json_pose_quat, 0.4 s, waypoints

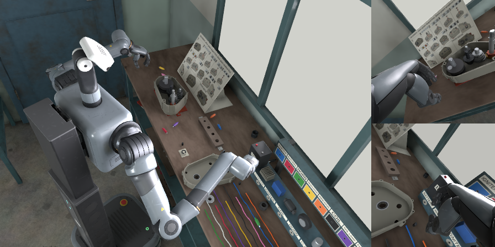R 484 -442 114, 11 2 -99, 98 17 11, 13, tips 17 25 107, 26 65 109, 6 44 75, -13 40 66. L 552 377 195, 0 0 -100, -98 20 0, 32, tips 17 -23 124, 26 -71 125, 6 -71 125, -13 -40 67. Base. Camera -293 -779 1303, 49 45 -75, 72 -69 5
{"right": {"position": [0.484, -0.442, 0.114], "rotation": [0.034, 0.644, 0.763, 0.044], "gripper": 0.013, "thumb": [0.017, 0.025, 0.107], "index": [0.026, 0.065, 0.109], "middle": [0.006, 0.044, 0.075], "ring": [-0.013, 0.040, 0.066]}, "left": {"position": [0.552, 0.377, 0.195], "rotation": [0.002, 0.634, -0.773, 0.001], "gripper": 0.032, "thumb": [0.017, -0.023, 0.124], "index": [0.026, -0.071, 0.125], "middle": [0.006, -0.071, 0.125], "ring": [-0.013, -0.040, 0.067]}, "base": [0.000, 0.000, 0.000]}

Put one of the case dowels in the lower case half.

{"right": {"position": [0.485, -0.441, 0.048], "rotation": [0.035, 0.644, 0.763, 0.044], "gripper": 0.011, "thumb": [0.018, 0.028, 0.107], "index": [0.026, 0.066, 0.109], "middle": [0.006, 0.044, 0.076], "ring": [-0.013, 0.040, 0.067]}, "left": {"position": [0.551, 0.400, 0.195], "rotation": [-0.001, 0.642, -0.767, 0.002], "thumb": [0.017, -0.022, 0.124], "index": [0.025, -0.072, 0.125], "middle": [0.006, -0.071, 0.124], "ring": [-0.013, -0.040, 0.066]}}
